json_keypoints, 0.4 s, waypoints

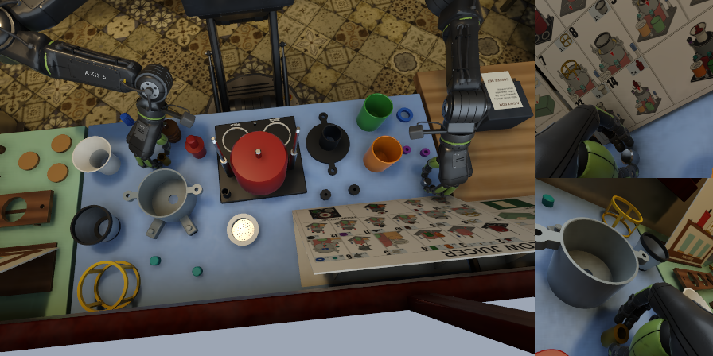R 413 -264 809, 0 -1 -100, 73 -68 1, 24, tips 15 27 125, 24 65 126, 6 65 126, -10 40 66, -22 39 59. L 570 437 792, 0 0 -100, -99 -13 0, 21, tips 15 -29 125, 24 -64 126, 7 -65 126, -10 -40 66, -21 -39 59. Base. Camera 722 1 1513, -29 2 -96, 13 99 -2
{"right": {"points": [412.2, -263.1, 929.2, 396.8, -248.9, 809.0, 428.7, -278.7, 809.3], "thumb": [15.2, 26.5, 124.7], "index": [23.5, 65.0, 125.9], "middle": [5.9, 65.3, 125.7], "ring": [-10.0, 40.0, 65.8], "little": [-21.6, 39.5, 59.1]}, "left": {"points": [569.4, 436.4, 912.5, 549.3, 434.0, 792.5, 589.8, 439.1, 792.5], "thumb": [15.2, -28.5, 124.6], "index": [23.8, -63.5, 125.7], "middle": [6.8, -65.2, 125.6], "ring": [-10.1, -40.1, 66.3], "little": [-21.2, -39.4, 59.3]}, "base": [0.0, 0.0, 0.000]}

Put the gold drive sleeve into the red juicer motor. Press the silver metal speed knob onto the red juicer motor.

{"right": {"points": [411.8, -263.0, 926.4, 403.7, -255.4, 806.3, 421.1, -271.7, 806.5], "thumb": [15.3, 32.1, 123.9], "index": [23.7, 59.5, 125.2], "middle": [5.9, 60.7, 124.9], "ring": [-10.0, 40.0, 65.9], "little": [-21.3, 39.5, 59.2]}, "left": {"points": [569.8, 436.4, 910.8, 559.8, 435.2, 790.8, 580.0, 437.7, 790.8], "thumb": [15.2, -32.1, 123.7], "index": [23.9, -58.7, 124.9], "middle": [6.8, -61.7, 124.7], "ring": [-10.2, -40.2, 66.7], "little": [-20.9, -39.4, 59.1]}, "base": [0.0, -0.2, 0.000]}
